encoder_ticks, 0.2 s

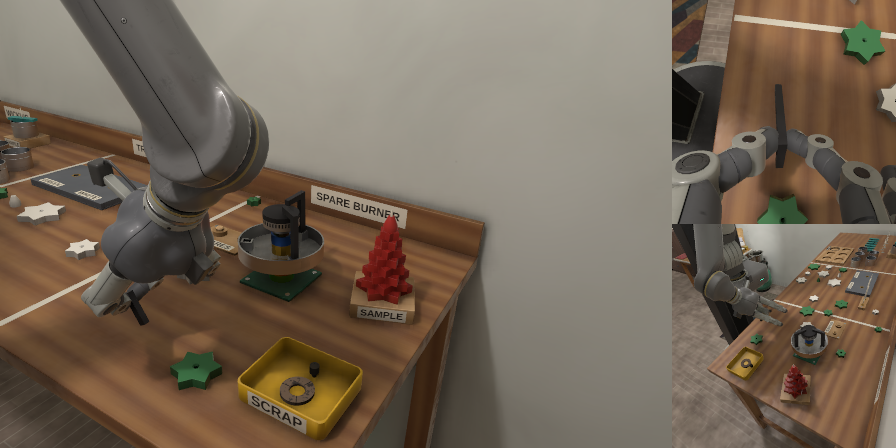R joints 4 18 -43 136 15 79 -105, 325 -92 895, -1 58 -82, 99 12 7, 1, tips 0 -15 175, 30 107 170, 0 9 178, -30 107 170. Torso joints 685. Camera 64 -576 1239, 74 52 -43, 59 -80 5
2094,2250,1564,3591,2223,2942,854,1,0,-15,175,30,107,170,0,9,178,-30,107,170,685

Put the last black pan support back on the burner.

1978,2138,1557,3565,2145,2884,1043,0,0,7,164,30,99,174,0,-24,158,-30,98,174,685
